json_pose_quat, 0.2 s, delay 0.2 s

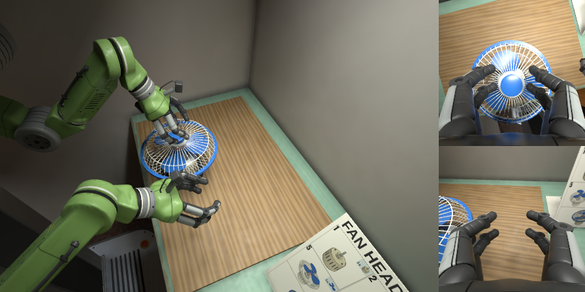R 438 -109 985, 81 9 -57, 11 -99 0, 50, tips 18 -33 147, 18 33 146, -18 33 147, -18 -33 147. L 435 109 1019, 42 -12 -90, -28 -96 0, 56, tips 18 36 147, 18 -36 147, -18 -35 147, -18 36 147. Base. Camera 375 -378 1505, 22 60 -76, 93 -36 -1
{"right": {"position": [0.438, -0.109, 0.985], "rotation": [0.027, -0.886, -0.046, -0.461], "gripper": 0.050, "thumb": [0.018, -0.033, 0.147], "index": [0.018, 0.033, 0.146], "middle": [-0.018, 0.033, 0.147], "ring": [-0.018, -0.033, 0.147]}, "left": {"position": [0.435, 0.109, 1.019], "rotation": [0.031, 0.965, -0.136, 0.223], "gripper": 0.056, "thumb": [0.018, 0.036, 0.147], "index": [0.018, -0.036, 0.147], "middle": [-0.018, -0.035, 0.147], "ring": [-0.018, 0.036, 0.147]}, "base": [0.000, 0.000, 0.000]}

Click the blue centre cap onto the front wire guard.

{"left": {"position": [0.436, 0.109, 1.002], "gripper": 0.054, "thumb": [0.019, 0.035, 0.147], "index": [0.018, -0.035, 0.147], "ring": [-0.018, 0.035, 0.147]}}
